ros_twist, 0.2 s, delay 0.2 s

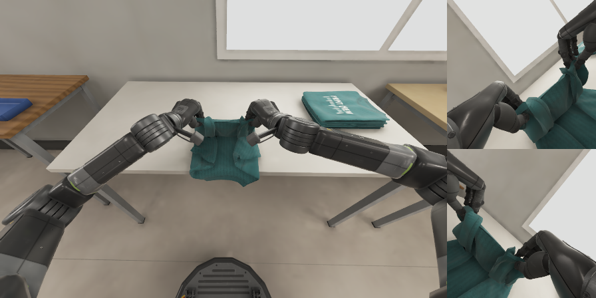R 577 -96 963, 55 19 -81, 77 26 58, 1, tips 14 36 125, 23 52 126, 1 52 127, -13 48 122, -28 49 109. L 581 82 961, 54 -21 -82, -77 29 -58, 0, tips 15 -34 124, 22 -49 125, 3 -49 126, -13 -47 121, -28 -48 109. Base. Head 0 42. Camera 129 0 1309, 67 0 -75, 0 -100 0

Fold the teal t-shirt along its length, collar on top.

right_twist: {linear: {x: -0.072, y: 0.001, z: -0.065}, angular: {x: 0.03, y: -0.11, z: 0.00}}
right_gripper: {position: 0.000}
right_thumb: {thumb_x: 0.000, thumb_y: 0.000, thumb_z: 0.000}
right_index: {index_x: 0.000, index_y: 0.000, index_z: 0.000}
right_middle: {middle_x: 0.000, middle_y: 0.000, middle_z: 0.000}
right_ring: {ring_x: 0.000, ring_y: 0.000, ring_z: 0.000}
right_little: {little_x: 0.000, little_y: 0.000, little_z: 0.000}
left_twist: {linear: {x: -0.070, y: 0.003, z: -0.069}, angular: {x: -0.04, y: -0.11, z: 0.00}}
left_gripper: {position: 0.000}
left_thumb: {thumb_x: 0.000, thumb_y: 0.000, thumb_z: 0.000}
left_index: {index_x: 0.000, index_y: 0.000, index_z: 0.000}
left_middle: {middle_x: 0.000, middle_y: 0.000, middle_z: 0.000}
left_ring: {ring_x: 0.000, ring_y: 0.000, ring_z: 0.000}
left_little: {little_x: 0.000, little_y: 0.000, little_z: 0.000}
cmd_vel: {linear: {x: 0.000, y: 0.000}, angular: {z: 0.00}}
head: {pan: 0.00, tilt: 0.00}
